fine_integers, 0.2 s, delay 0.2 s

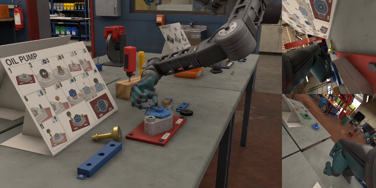R 441 -417 388, 1 -1 -100, 100 2 1, 13, tips 17 27 107, 17 67 108, 6 43 74, -10 41 66. L 426 490 72, -44 80 -40, -88 -48 -1, 0, tips 17 -35 106, 19 -56 108, 7 -44 69, -10 -41 61. Base. Camera 397 1468 417, 6 -96 -29, -100 -6 1
44077,-41739,38798,21977,22340,8,1251,1721,2743,10656,1728,6654,10774,640,4335,7426,-988,4053,6592,42637,48982,7214,-19341,11416,12555,0,1731,-3514,10609,1854,-5636,10768,653,-4382,6862,-1017,-4122,6104,0,0,0

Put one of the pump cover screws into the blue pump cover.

44057,-41723,38790,21980,22341,8,1251,1721,2743,10656,1728,6654,10774,640,4335,7426,-988,4053,6592,42640,48959,7222,-19345,11417,12551,578,1730,-3210,10663,1753,-6092,10779,653,-4381,7011,-1017,-4072,6254,0,0,0
